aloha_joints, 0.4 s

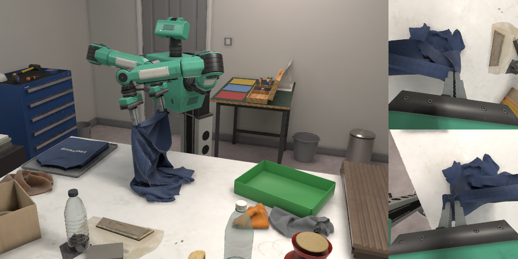R joints 109 -7 -89 101 -72 71 -1, 337 226 1147, -8 23 -97, 95 32 -1, 8. L joints 125 46 -122 106 -72 91 -20, 549 299 1144, -7 19 -98, 94 33 0, 2. Torso joints 690. Base. Camera 1420 1572 1687, -65 -67 -35, -72 69 2
[2.189, 0.807, -2.124, 1.842, -1.262, 1.586, -0.348, 0.02, 1.896, -0.122, -1.556, 1.770, -1.252, 1.240, -0.017, 0.07, 0.690, 0.000, 0.000, 0.000]

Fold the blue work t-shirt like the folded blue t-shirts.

[2.131, 0.732, -2.117, 1.817, -1.270, 1.551, -0.300, 0.01, 1.855, -0.040, -1.592, 1.854, -1.298, 1.195, -0.023, 0.03, 0.690, 0.000, 0.000, 0.000]
